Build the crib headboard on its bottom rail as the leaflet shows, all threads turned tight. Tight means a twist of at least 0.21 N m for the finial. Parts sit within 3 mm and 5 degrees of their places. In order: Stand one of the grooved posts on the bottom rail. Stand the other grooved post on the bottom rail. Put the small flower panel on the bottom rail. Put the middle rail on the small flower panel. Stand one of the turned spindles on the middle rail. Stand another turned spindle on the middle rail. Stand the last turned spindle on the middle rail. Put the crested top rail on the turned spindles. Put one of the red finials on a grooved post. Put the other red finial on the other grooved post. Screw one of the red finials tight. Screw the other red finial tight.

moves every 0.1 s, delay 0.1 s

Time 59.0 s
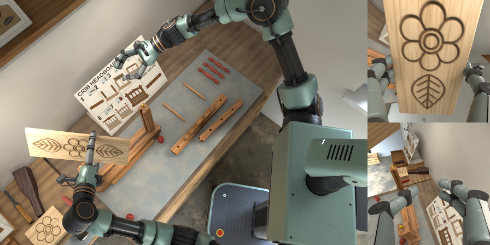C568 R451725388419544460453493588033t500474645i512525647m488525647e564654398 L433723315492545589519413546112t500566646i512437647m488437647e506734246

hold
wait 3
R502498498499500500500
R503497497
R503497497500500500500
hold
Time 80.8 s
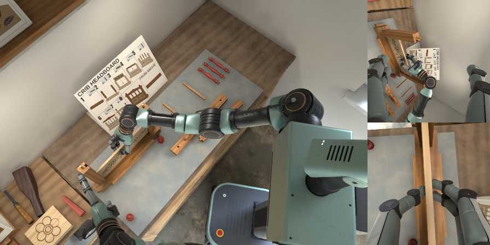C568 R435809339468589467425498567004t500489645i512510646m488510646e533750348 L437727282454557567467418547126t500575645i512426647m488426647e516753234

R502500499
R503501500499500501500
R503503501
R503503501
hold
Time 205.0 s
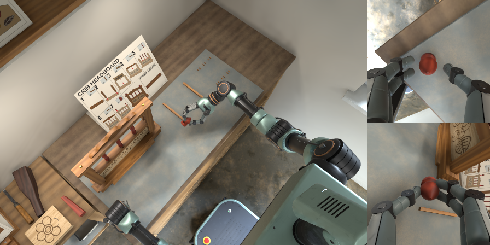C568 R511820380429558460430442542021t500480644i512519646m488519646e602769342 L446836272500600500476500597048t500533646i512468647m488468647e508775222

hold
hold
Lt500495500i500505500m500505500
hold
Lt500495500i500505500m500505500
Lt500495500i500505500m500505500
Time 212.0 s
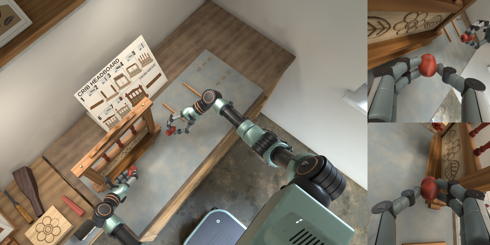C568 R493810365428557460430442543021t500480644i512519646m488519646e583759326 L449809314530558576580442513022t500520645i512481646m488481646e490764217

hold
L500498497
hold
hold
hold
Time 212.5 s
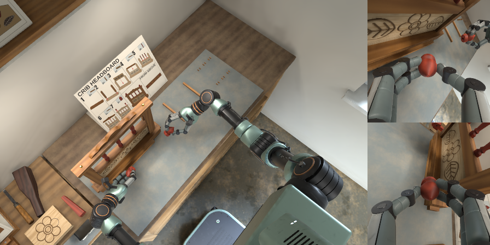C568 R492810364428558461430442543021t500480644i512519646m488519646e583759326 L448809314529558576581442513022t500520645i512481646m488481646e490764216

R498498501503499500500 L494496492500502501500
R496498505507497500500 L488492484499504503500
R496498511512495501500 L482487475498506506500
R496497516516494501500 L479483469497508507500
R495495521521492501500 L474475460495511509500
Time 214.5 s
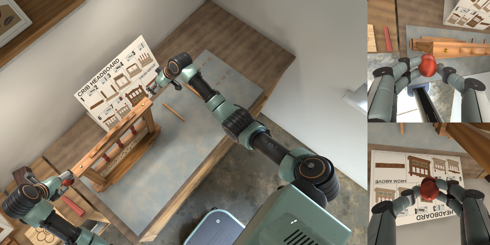C568 R471776405452587508463488408022t500479645i512519646m488518646e553732339 L404750298510593535554465577022t500520645i512481646m488481646e457729232

R482455492515478490500 L503493520489472493500
R483456486514477489500 L506494518489472494500
R486457479511476488500 L508496516488471496500
R489463473509476486500 L510497515487471497500
R494471468506477484500 L511499512487473498500
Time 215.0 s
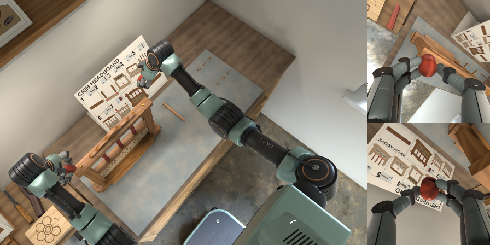C568 R463755398465593511504513401022t500479645i512519646m488518646e540718337 L406748308506598519505481598022t500520645i512481646m488481646e460717245

R497477463503476483500 L512500511488474500500
R502485461500478483500 L511502507489478501500
R505491460498480484500 L510503504491483502500
R507496463497483485500 L508505501493488502500
R507501470497487488500 L506506498496492502500
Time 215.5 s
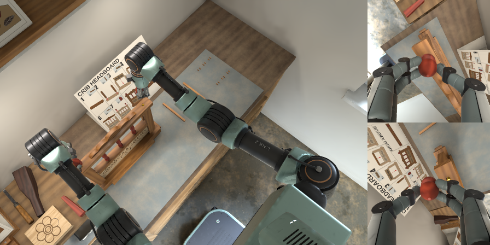C568 R463749380490599503544507410022t500479645i512519646m488518646e531710331 L411749312501600502470499595022t500520645i512481646m488481646e464708253

R507505477497491491500 L504504497
R506507484498494494500
R504505490 L502499497
L502498497500500500500
R503499497500500500500
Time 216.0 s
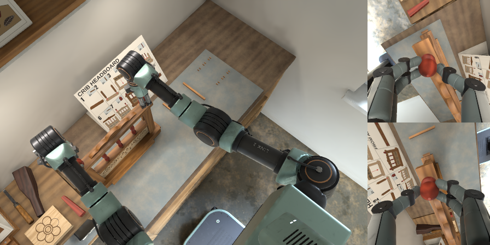C568 R465751374500600500553500415022t500479645i512519646m488518646e530710328 L411751313500600500466500594022t500520645i512481646m488481646e465708254

hold
R502499497t500523490m500482493 L503501495
R501502496 L502504494
R501504495 L500506493
R501504495 L500504494
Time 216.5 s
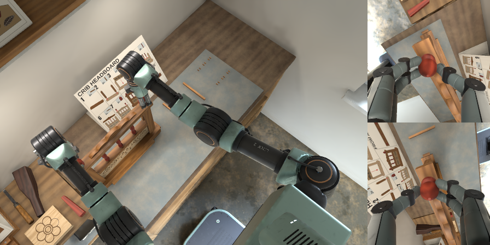C568 R465752374500600500553500415022t500479645i512519646m488518646e530710328 L411752312500600500466500594022t500520645i512481646m488481646e465709253

R502502496 L501503495
hold
hold
hold
hold
hold
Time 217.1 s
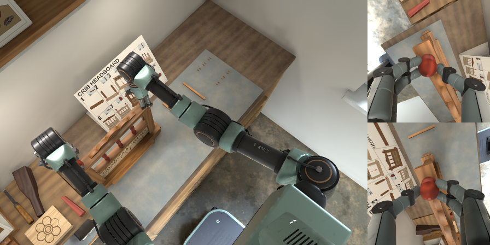C568 R465753374500600500553500415022t500479645i512519646m488518646e530710328 L411753312500600500466500594022t500520645i512481646m488481646e465710253

hold
hold
R503499495
R504499495 Lt500477490
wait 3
R501500497 L502500496
R501501498 L502501496
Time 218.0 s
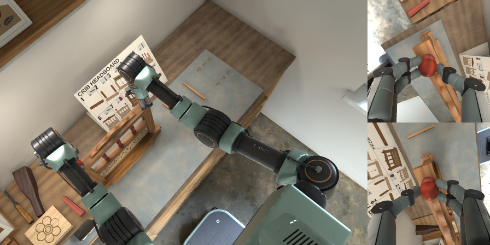C568 R465753374500600500553500415022t500479645i512519646m488518646e530711328 L411753312500600500466500594022t500520645i512481646m488481646e465710253

R501502497 L502502496
R502502497 L502502496
R502503496 L502502496
R502502497 L502502496
hold
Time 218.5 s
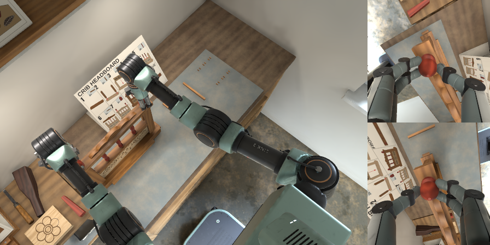C568 R465755374500600500553500415021t500479645i512519646m488518646e530711328 L410754312500600500466500594022t500520645i512481646m488481646e465710253

R503500497
hold
hold
hold
hold
R503500497500513500500 L503499496500513500500
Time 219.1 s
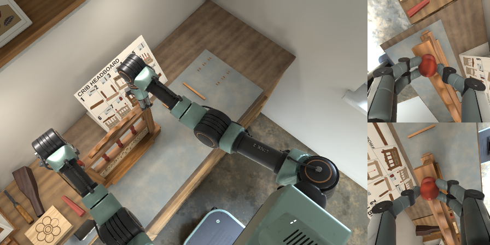C568 R465755374500600500553500415021t500480645i512519646m488518646e530711328 L410755312500600500466500594022t500520645i512481646m488481646e465710253

R503500497500529500500 L503499496500528500500
R503500497500543500500 L503499496500543500500
R503500497500552500500 L502499496500552500500
R502500497500558500500 L502499496500558500500
R502500497500558500500 L502499496500558500500
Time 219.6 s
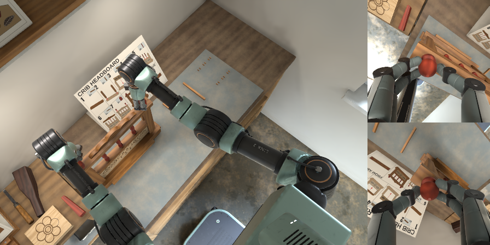C568 R465755374499600500480500402021t500480645i512519646m488518646e530712328 L411755312500600500540500592022t500520645i512481646m488481646e465711253

R503500497500559500500 L501499496500559500500
R503500497500558500500 L501499496500558500500
R502500497500558500500 L501499496500558500500
R502500497500558500500 L502500496500558500500
R502500497500559500500 L502499496500559500500
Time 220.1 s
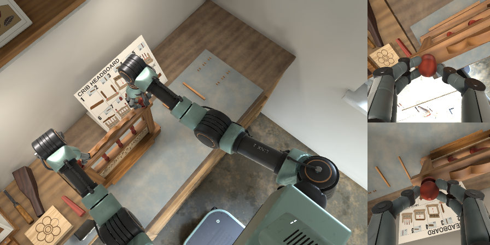C568 R465755374499600500405500467021t500480645i512519646m488518646e530712328 L411755312500600500599500512022t500520645i512481646m488481646e465710253

R503500497500559500500 L502499497500559500500
R502500496500560500500 L501499497500559500500
R502500496500559500500 L501499497500559501500
R502500496500558500500 L502499496501558501500
R502500497500558500500 L503500497501558500500
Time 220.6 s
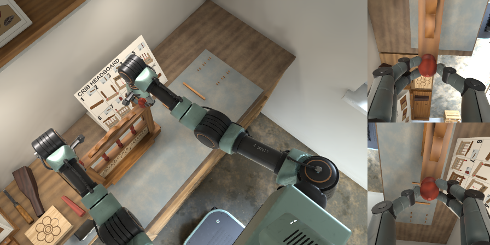C568 R465755374500600500424500565021t500480645i512519646m488518646e530712327 L410755311500600500561500421022t500520645i512481646m488481646e465711253

R502500497500559500500 L502500497500559500500
R502500497500559500500 L502499497500559500500
R502500497500558500500 L502499497500558500500
R502500497500559499500 L502500497500559500500
R502500497500559499500 L502500497500559500500
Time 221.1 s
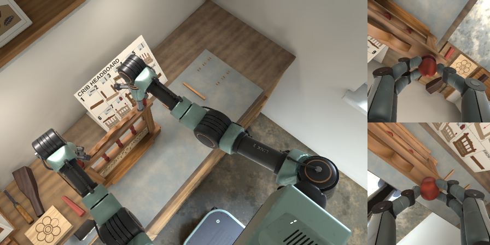C568 R465755374500600500519500598021t500480645i512519646m488518646e530711328 L410755312500600500462499408022t500520645i512481646m488481646e465710253

R502500497500558500500 L502500497500558500500
R502500497501559500500 L502499497501559500500
R502500497501559500500 L503499497501559500500
R502500497500559500500 L502500496500559500500
R502500497500556500500 L502499497500556500500
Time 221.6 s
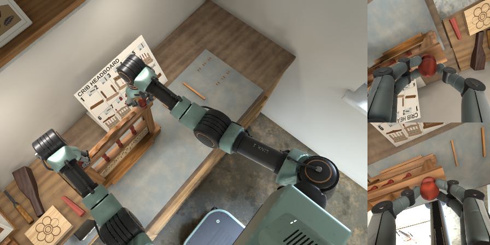C568 R465755374500600500594500534021t500480645i512519646m488518646e530711328 L410755312500600500401500486022t500520645i512481646m488481646e465711253

R502500497500549500500 L502499497500549500500
R502500497500538500500 L502499497500538500500
R502500497500522500500 L502499496500522500500
R503500497 L503499496500508500500
hold
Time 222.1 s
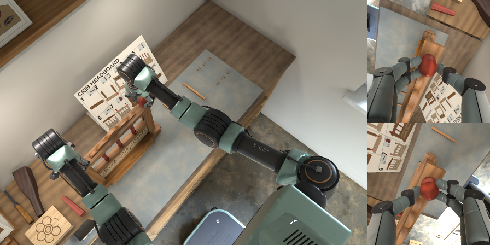C568 R465755374500600499598500479021t500480645i512519646m488518646e530711328 L410755312500600500409500540022t500520645i512481646m488481646e465711253

Rm500483494
R502500497500500500500
hold
R503500496500499500500t500512496i500491497m500491497 Lt500488496i500510497m500510497
R503500496500497500500t500499500i500499500m500499500 L502499496500498500500t500499500i500501500m500501500
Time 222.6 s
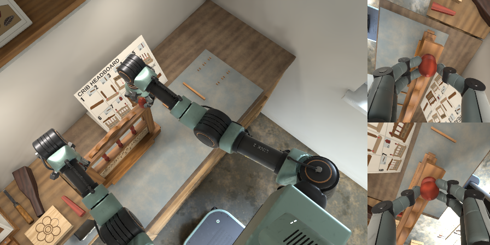C568 R465755374500600499598500479022t500479645i512519646m488518646e530711328 L411755312500600500408500540023t500520645i512480646m488481646e465711253

R502500497501493500500t500498500i500501500m500501500 L502499496500494500500t500502500i500499500m500499500
R502499497501488500500t500498500i500503500m500503500 L502499497500488500500t500502500i500497500m500497500
R502499497500478500500t500498500i500504500m500504500 L502499497501478500500t500503500i500496500m500496500
R502498496500465500500t500496500i500506500m500506500 L502499496501466500500t500505500i500494500m500494500
R502498496500453501500t500495500m500506500 L502499495501454500500t500505500i500495500
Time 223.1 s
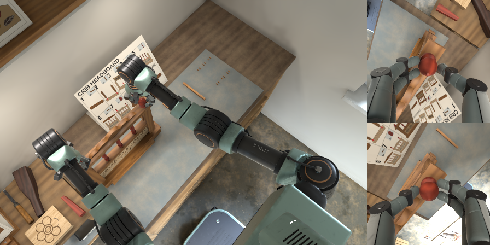C568 R465756374500600500599500510030t500475645i512523646m488523646e530711328 L411755312499600500401499510032t500525646i512476647m488476647e465711253

R503498496500445501500t500497500 L502498495500445500500t500503500i500497500m500497500
R503498497500442500500i500502500 L502499495500441500500
R503499497500439500500 L502499496500439500500
R502499496500440500500 L502500496500440500500
R503499496500438500500 L502499496501439500500
